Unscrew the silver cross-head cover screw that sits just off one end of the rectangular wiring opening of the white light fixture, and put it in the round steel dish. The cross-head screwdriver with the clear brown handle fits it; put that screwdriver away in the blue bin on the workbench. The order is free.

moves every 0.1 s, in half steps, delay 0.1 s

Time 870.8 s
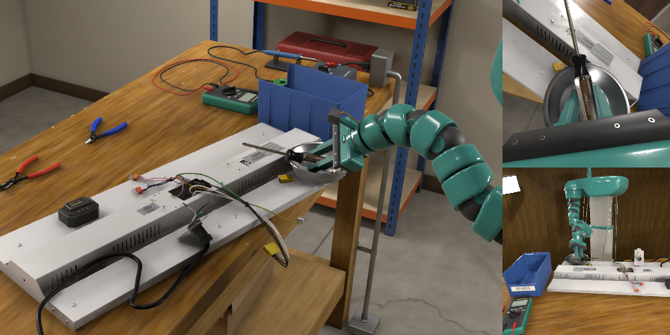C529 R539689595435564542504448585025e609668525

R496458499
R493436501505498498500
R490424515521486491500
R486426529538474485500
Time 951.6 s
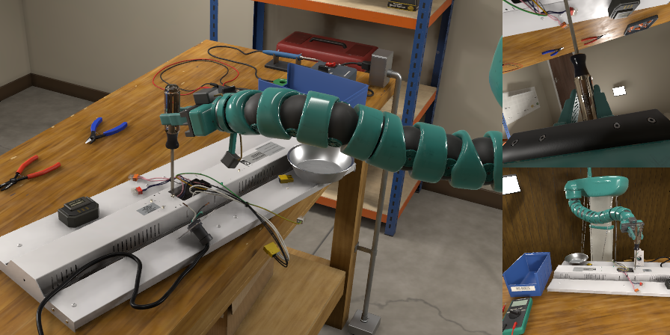C529 R465645558424531558439498421025e569636514

R519496495501526509500e490470461
R510492497500510504500e496482488
Re500492500
hold
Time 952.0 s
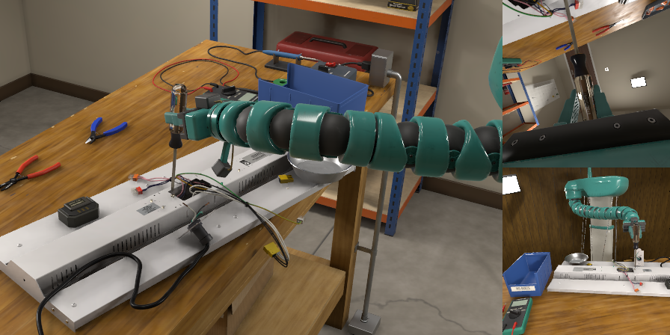C529 R468644557433527570427495432025e566629505

hold
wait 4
R504500500
R504504500
R503510499
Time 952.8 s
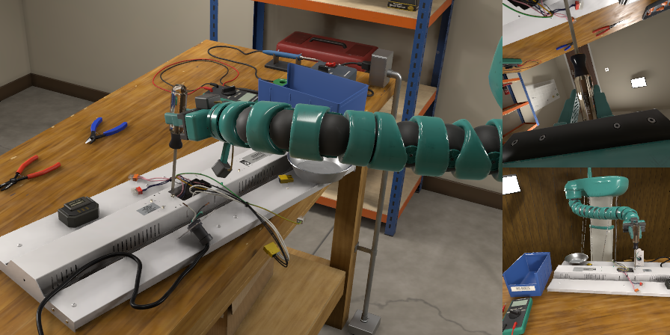C529 R468645557433527570427495432025e566629505

R503514499500498500500
R500510500499494497500
R496508500498488495500
R491508501499480491500e507520520
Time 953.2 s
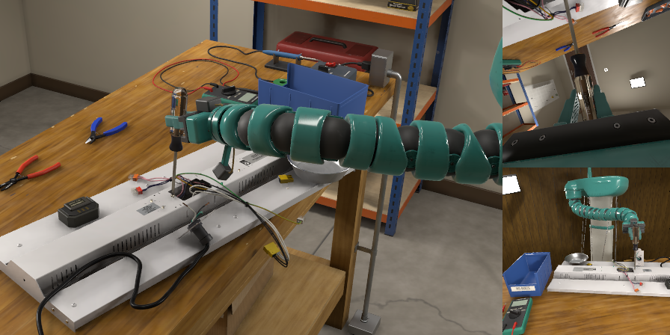C529 R468646557432527568428495431025e567632506

R489508500500476489500
R489508500499474491500
R491508501499472491500
R493508501501472492500
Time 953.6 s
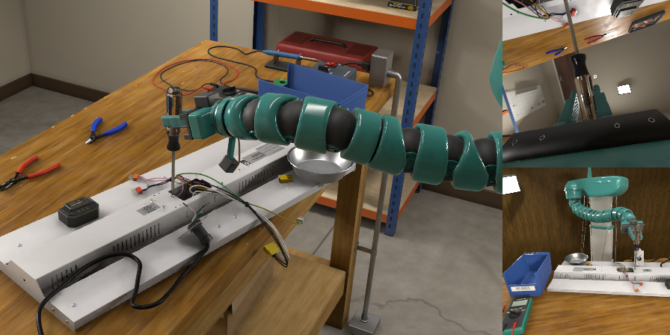C529 R466646558424532557440498420025e569635512

R493508501502474494500
R495508502502476494500
R497508503500476496500
R497508501500478496500
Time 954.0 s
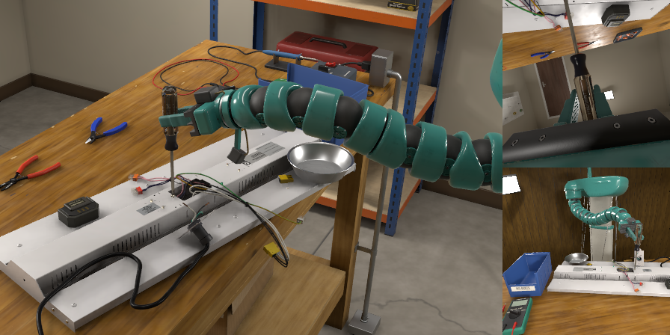C529 R464646558416535541456500410025e571638521

R498508499501480496500
R498508499501480496500
R500508500501480498500
R500508500501482498500
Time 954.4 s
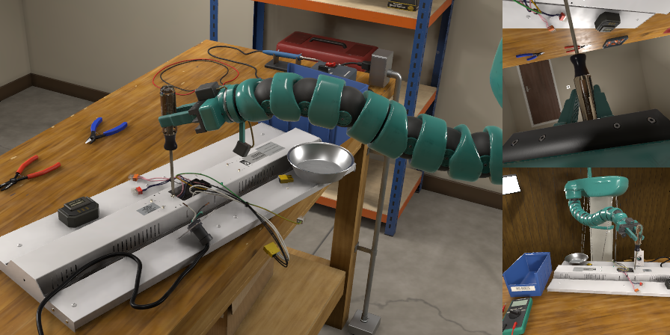C529 R463646558411536528470500405025e573638530

R501508498501482498500
R501508496503482499500
R503508497503482499500
R503508497503482499500
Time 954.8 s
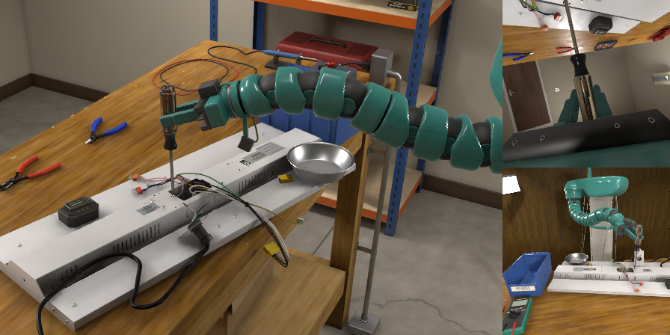C529 R463646557408536517482499402025e575637537

R503508499501482498500
R503508499501482498500
R503508497503482499500
R508510497503482499500
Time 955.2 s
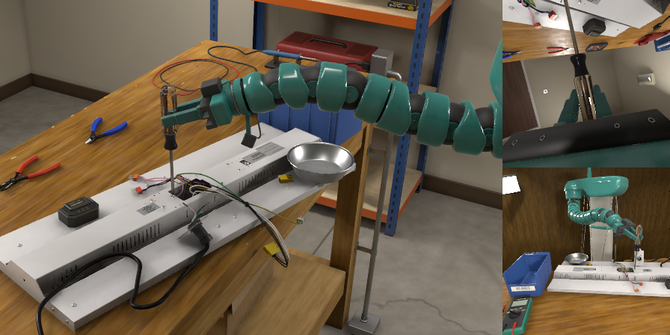C529 R463646557406534505494499400025e578633545

R508508497503480499500
R508508497503480499500
R507510494503480499500
R507510492504478500500
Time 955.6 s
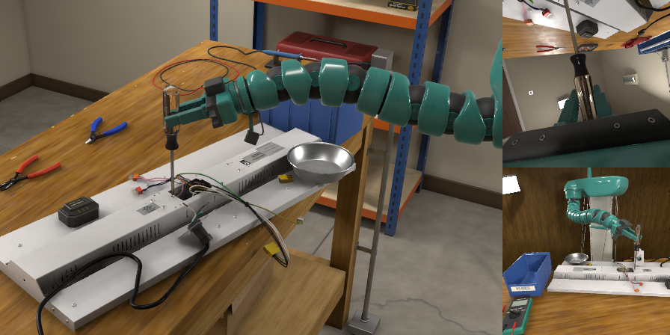C529 R464646557405532492508499400025e579633551

R509510493506478500500
R511510494506476502500
R514510493506474502500
R513510494506476502500
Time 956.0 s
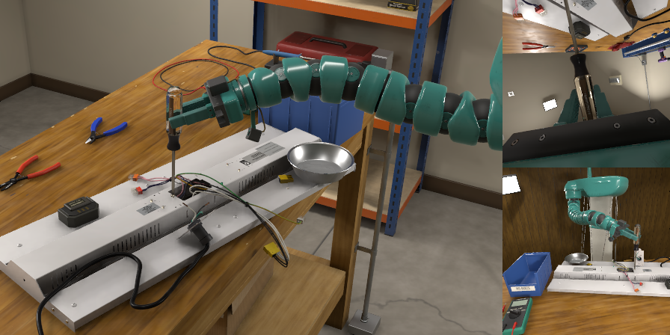C529 R466646556407529478523502403025e579634556

R510510496506482502500
R506508496
hold
hold
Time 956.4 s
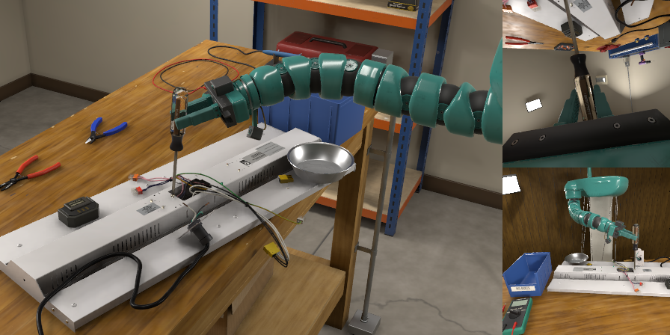C529 R468646555409526467535505406025e579631559

R503508499
hold
hold
R506506502
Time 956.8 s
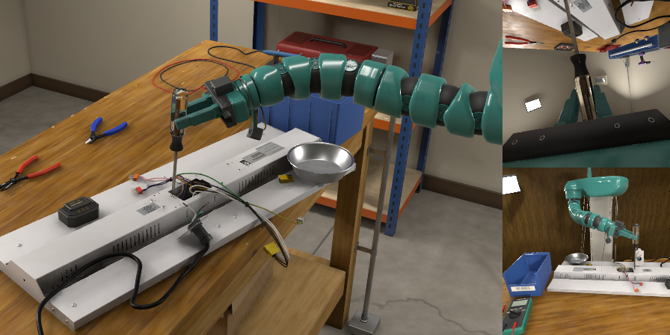C529 R468646555409526467535505407025e579632559

R510502502
R508496501
R502488501500502496500
R489488500499516493500
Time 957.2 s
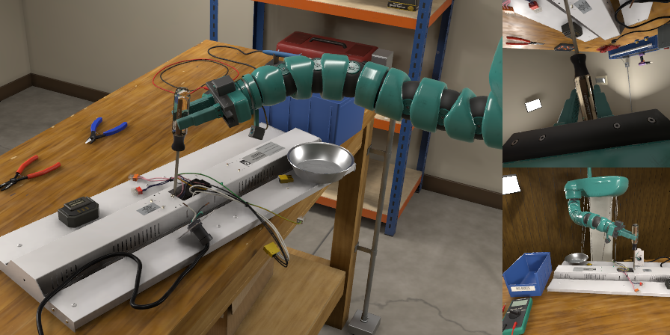C529 R469646555409526467535505407025e580633559

R480492501497530490500
R479496498497542490500
R484498502497548490500
R487496501496550494500
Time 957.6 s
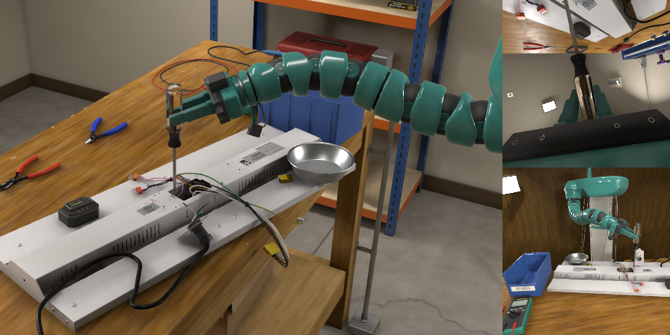C529 R465645556407533484518502402025e578634552

R491500505498552495500
R498500506501558498500e479510407
R503498503502562501500
R511494500502562505500e477498396
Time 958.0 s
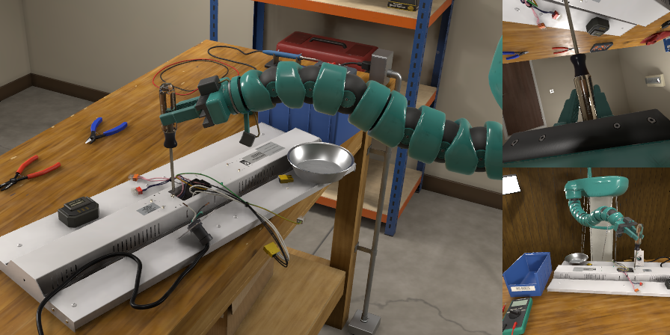C529 R463645558409537518481500402025e574637535

R517494496503560508500e478492399
R522496498502558512500e476480404
R524498499501552513500
R525496497501544513500
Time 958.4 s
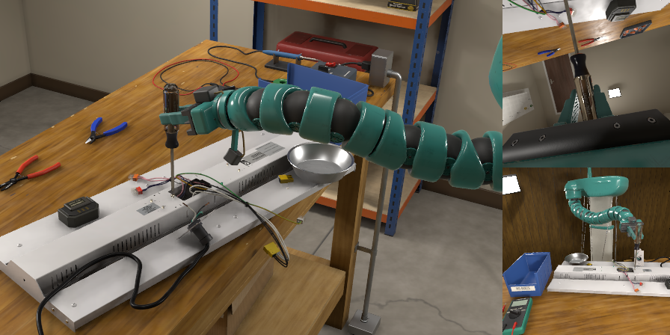C529 R465645558422532554442499418025e569636514

R519498495501526509500
hold
R504500500500502500500
hold
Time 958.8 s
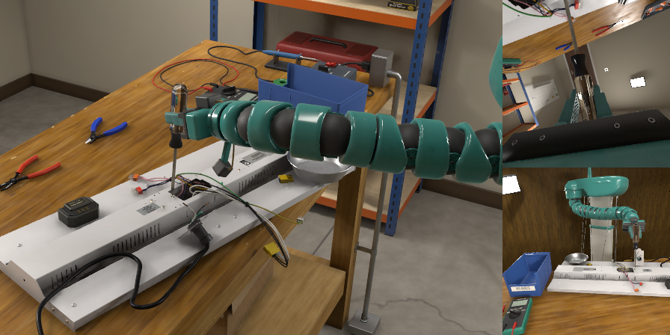C529 R468644557433527569427495431025e567630505

hold
hold
R503500497
R503504497
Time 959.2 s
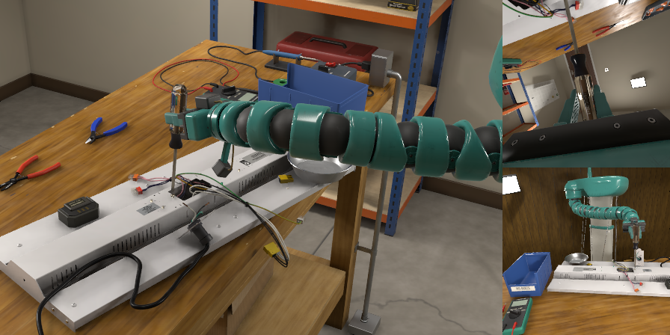C529 R468645557433527569427495432025e566629505

R503510499500500500500
R503512499
R500508500499494497500
R496508500498488495500
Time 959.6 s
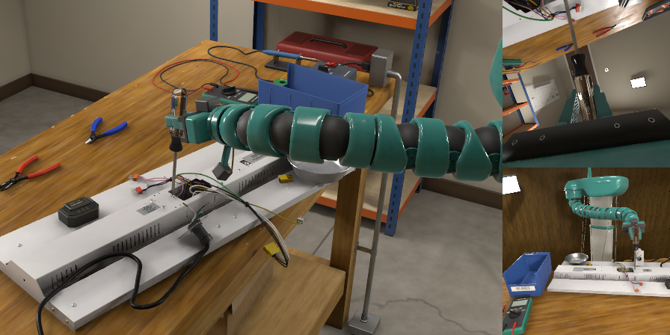C529 R468646557433527569427495431025e566630505

R491508501499480491500
R489508500499476491500
R491508501499474491500
R491508501501472492500
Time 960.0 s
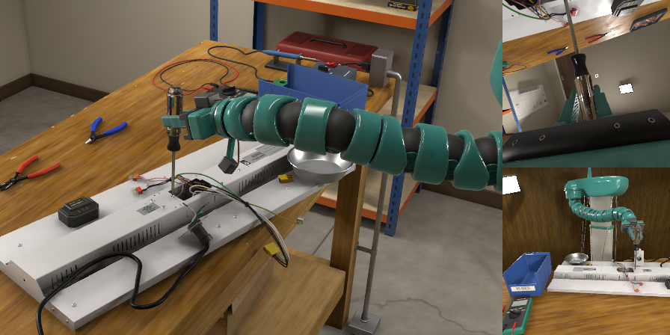C529 R466646557425531558438498422025e568634509

R493508501501472492500
R494508504500474494500
R494508504500476494500
R495508502501476496500
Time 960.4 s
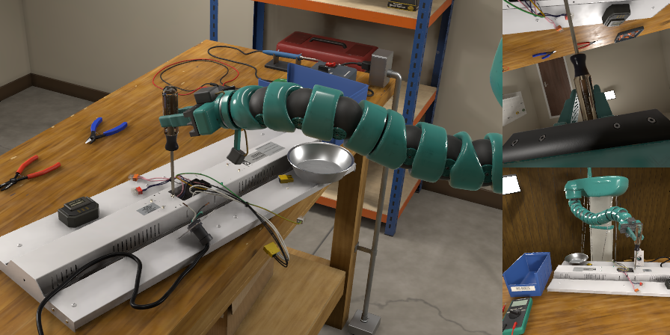C529 R464646558417535543454499411025e571638519

R498508499501478496500
R500508500501480498500
R500508500501480496500
R500508500501480496500
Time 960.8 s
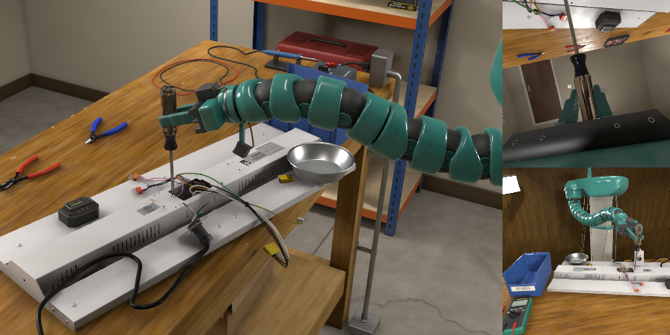C529 R463646557411536530468500405025e573638528

R500508500501482496500
R500508500501482498500
R501508498501482498500
R503508499501482498500
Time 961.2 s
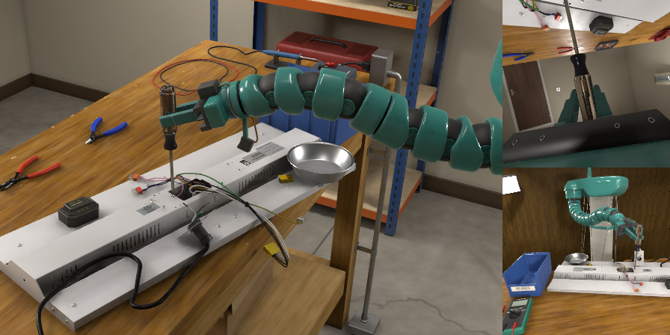C529 R463646558408536518481499402025e575637535

R503508497501482498500
R503508497503482499500
R504508495503482499500
R506508496503482499500
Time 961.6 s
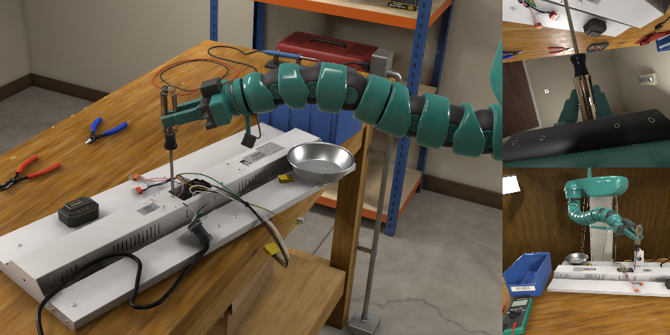C529 R463646557406534506493499400025e577634543

R507510499501482498500
R506510496501482498500
R506510496503480499500
R507510494503480499500
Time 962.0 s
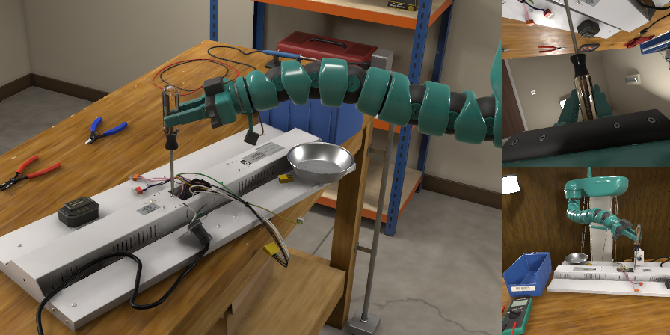C529 R464646557405532494506499400025e579632550

R509510495504478500500
R509510493504476500500
R512510492506476502500
R514510493506476502500
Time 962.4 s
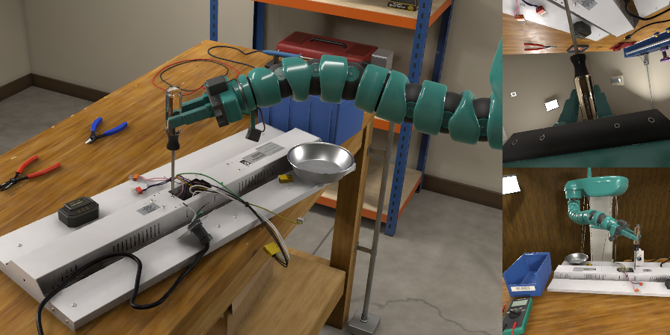C529 R466646556407529480521501402025e579633554

R514510493506478502500
R510510496504482501500
R506508496504488500500
hold
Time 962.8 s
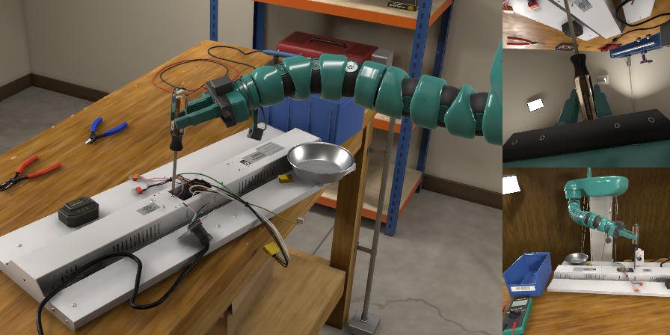C529 R468646555409526468535504406025e579632559

hold
hold
R504506500
R508502501
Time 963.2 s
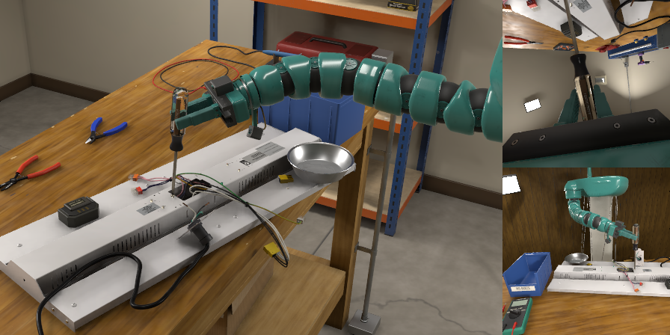C529 R468646555409526467536505407025e579631559

R508496501
R504488501500504496500
R491488501499516493500
R481494499497532490500
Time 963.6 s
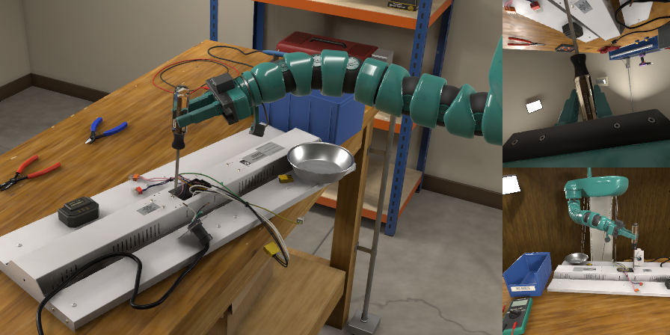C529 R468645556409528469533504406025e580632559

R479496498496542490500
R484496502497546492500
R487494506499550493500
R491500505498554495500
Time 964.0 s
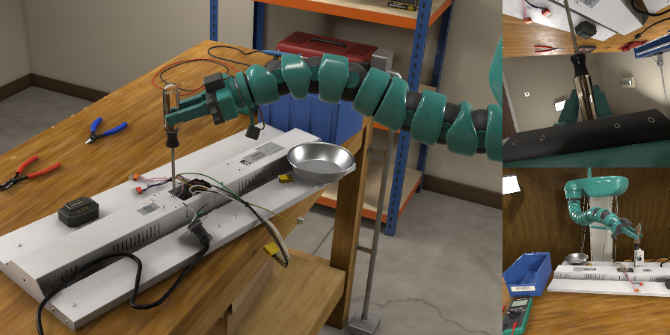C529 R464645556406535495505501400025e578635548

R496496505499558497500e478510399
R503498503502562501500e476502400
R510496502502562505500
R518494499503560510500e477494402
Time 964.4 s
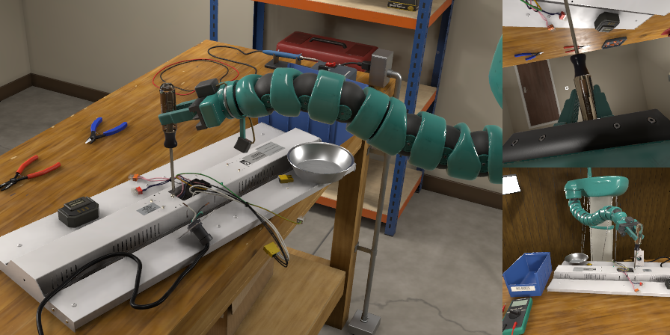C529 R463645558413536533465500406025e573637529

R522494498503558510500
R524496499502552512500
R524494495501544513500
R517496494501526509500
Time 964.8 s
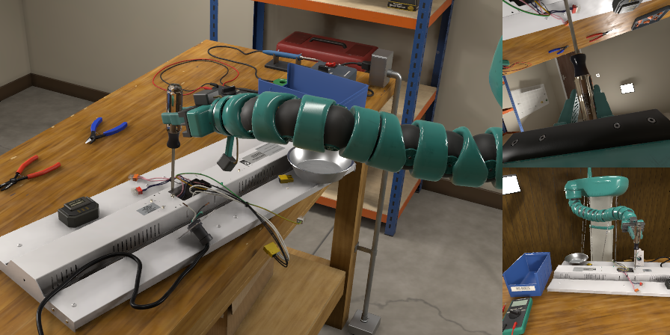C529 R467645558429530564432497426025e568633510

R510494497
hold
hold
hold
R503500497
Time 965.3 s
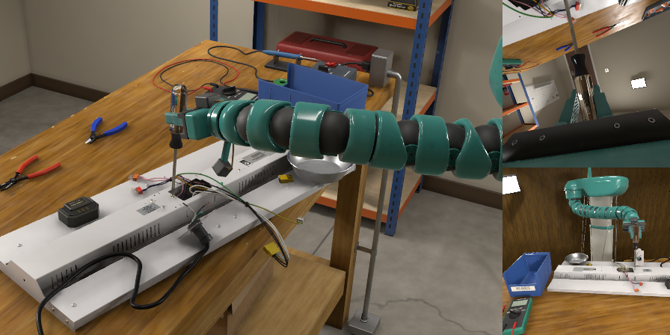C529 R468644557433528569427495432025e566629505

R503504499
R503510499
R501512498
R499510497499494497500
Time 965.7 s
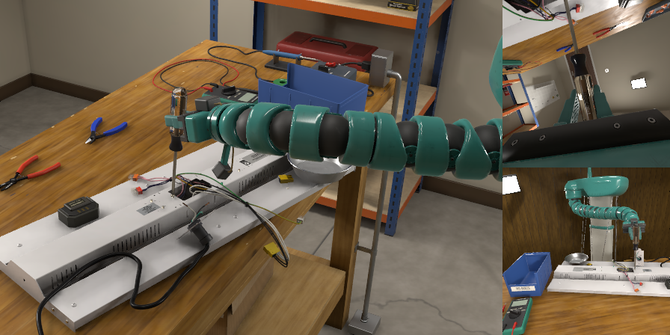C529 R468646557433528569427495432025e566629505

R496508500500488496500
R491508501499480493500
R490508503499476491500
R490508503499474491500
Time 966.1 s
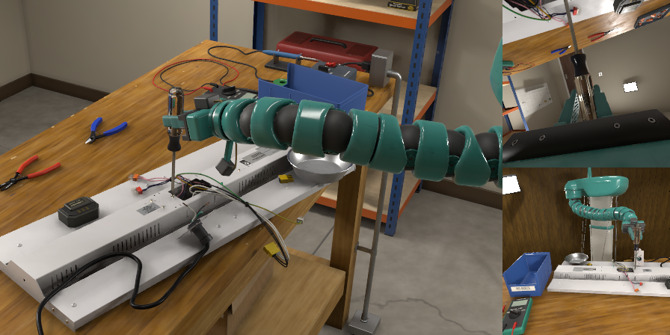C529 R466646557427530562435497424025e567632507

R492508503501472492500
R493508501501472492500
R495508502500474494500
R495508502502476494500
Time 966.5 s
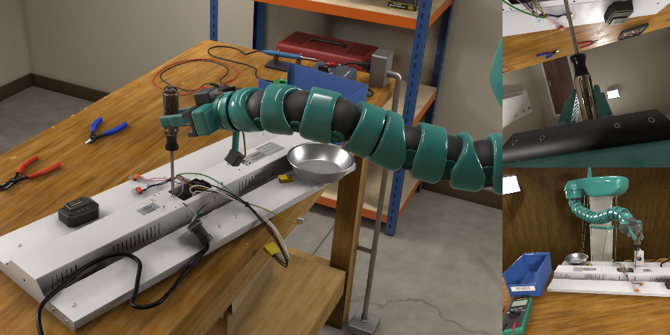C529 R464646557418534546450499413025e570636516

R495508502501476496500
R497508501501478496500
R499508502501480498500
R500508500501480496500
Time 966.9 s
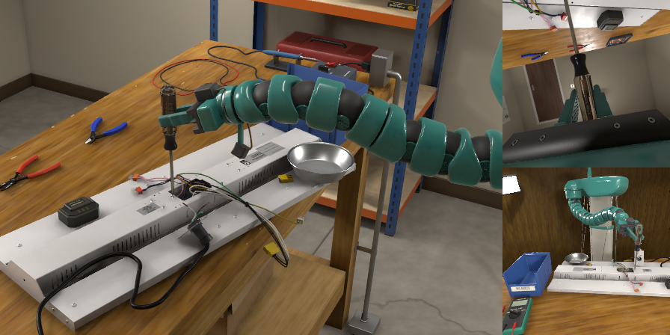C529 R463646557413536533465500406025e572638525

R500508500501480496500e512494546
R500508500501482498500
R502508501501482498500
R501508498501482498500
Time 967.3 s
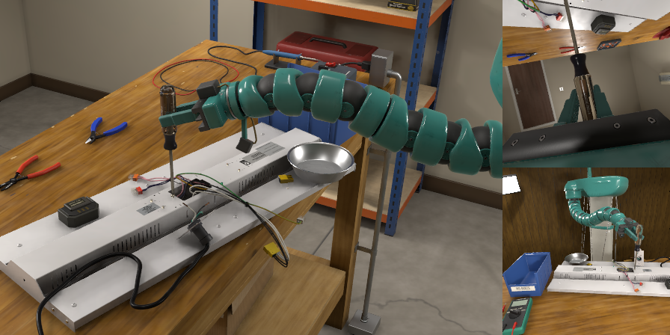C529 R463646558409536521477499403025e574637533

R503508497501482498500
R503508497501482498500
R503508497503482499500
R504508495503482499500
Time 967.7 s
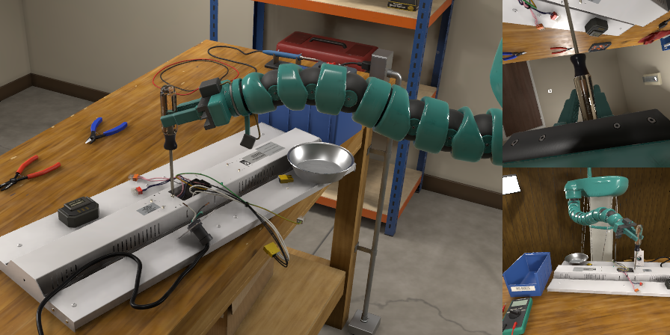C529 R463646557407535509490499401025e576635541

R506508496503482499500
R508510497501480498500
R508508497501480498500
R508508497503482499500
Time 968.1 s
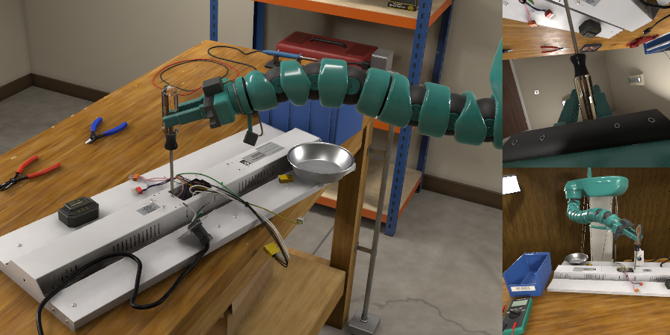C529 R464646557406533497503499400025e579632548

R507508494503480499500
R509510493504478500500
R511510494504476501500
R511510494506476502500
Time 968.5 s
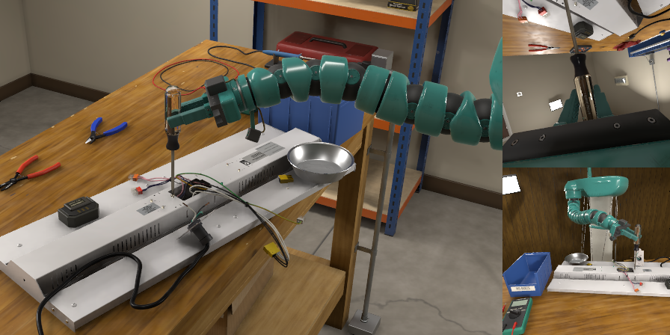C529 R465646556406531484517501401025e579633553

R512510492506476502500
R512510492506478502500
R510510496504482501500
R506508496504488500500
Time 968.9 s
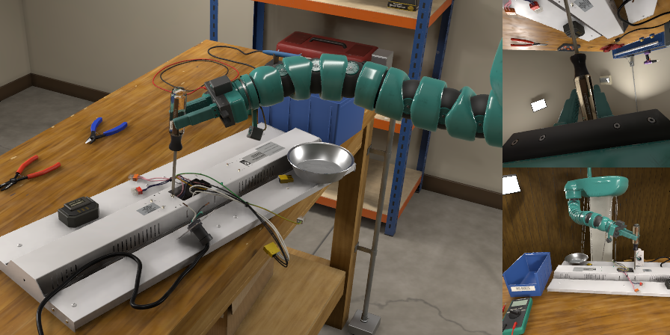C529 R467646555408526470532504405025e579633558

hold
hold
R503508499
hold
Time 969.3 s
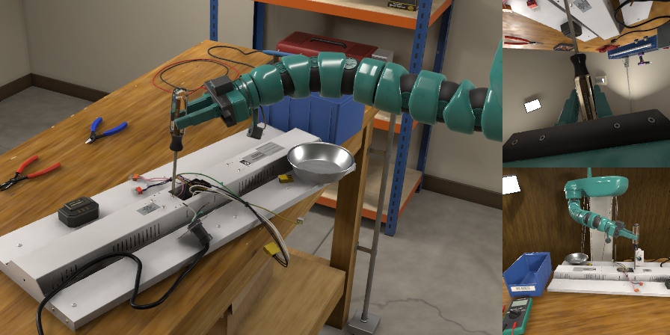C529 R468646555409526467536505407025e579630559

hold
R506506500
R508502501
R508496501
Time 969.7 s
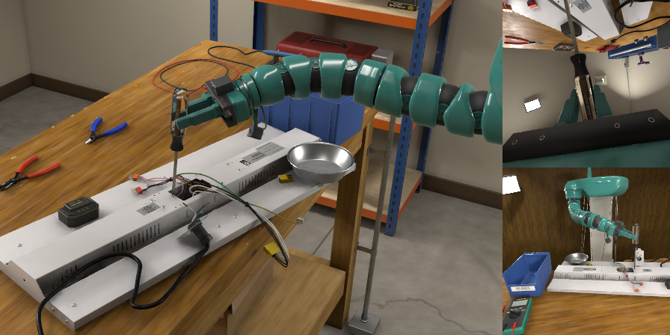C529 R468646555409526467536505407025e579631559

R502488501500504496500
R490488498499516493500
R481494499497532490500
R479496498497542492500
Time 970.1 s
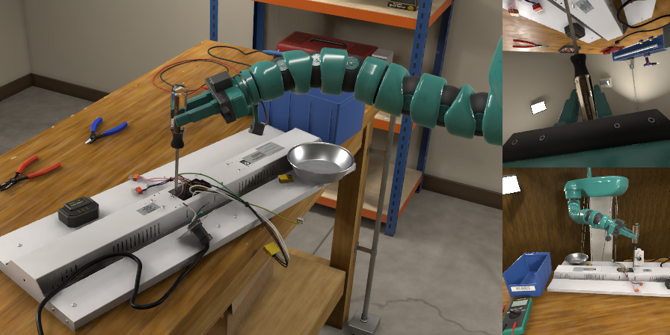C529 R467645556409531474529503404025e579631558

R484496502497546492500
R487496506497548492500
R491500505498554495500
R498496506501560498500e477514398
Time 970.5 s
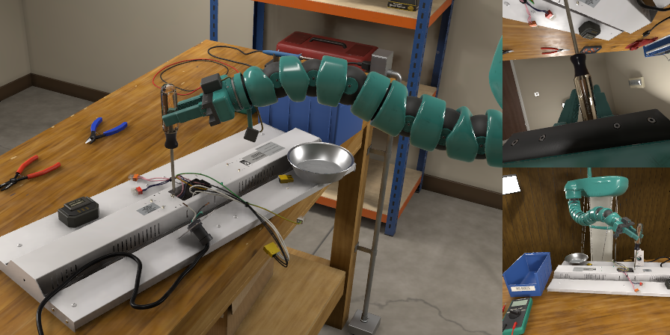C529 R463645557407537503496500400025e576635544

R503498503502562501500
R510494502502560505500e477498398
R517494500503560508500e477490402
R520494499502558512500e476474404
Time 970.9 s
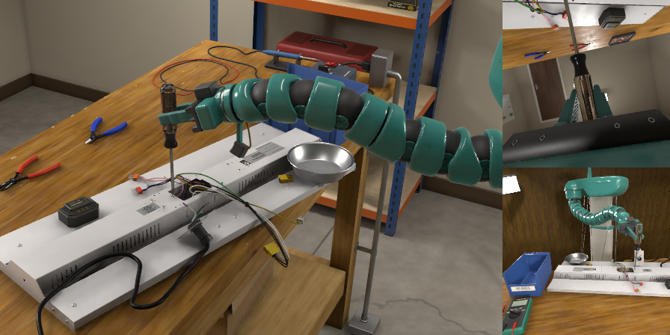C529 R464645558416535542455500410025e571637524

R523496496501552513500e478464411
R525496493501544513500e481456434
R519496495501526509500e489466463
Re495480485
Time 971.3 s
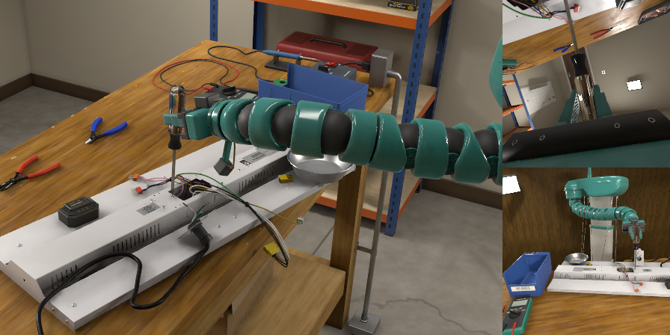C529 R468644557432528568428496430025e567631507

R504498500500502500500
hold
R503496499
hold
